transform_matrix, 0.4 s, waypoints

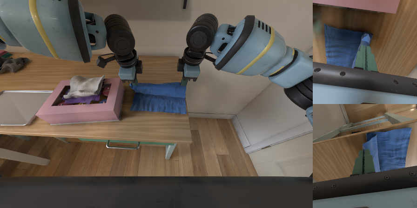R 570 -124 89, 18 1 -98, -98 7 -17, 2. L 567 96 94, 26 -1 -97, 96 -5 26, 2. Base. Head 0 52. Camera 204 0 401, 62 0 -79, 0 -100 0
right matrix: -0.070 -0.982 0.176 0.570 -0.997 0.073 0.009 -0.124 -0.022 -0.175 -0.984 0.089; gripper: 0.002
left matrix: 0.048 0.964 0.260 0.567 0.999 -0.047 -0.007 0.096 0.005 0.260 -0.966 0.094; gripper: 0.002
base: 0.000 0.000 0.000
head: 0.000 0.908

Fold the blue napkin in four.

right matrix: -0.068 -0.960 0.273 0.555 -0.997 0.074 0.010 -0.123 -0.030 -0.271 -0.962 0.076; gripper: 0.000
left matrix: 0.044 0.938 0.344 0.552 0.999 -0.045 -0.006 0.096 0.010 0.344 -0.939 0.080; gripper: 0.003
head: -0.001 0.908
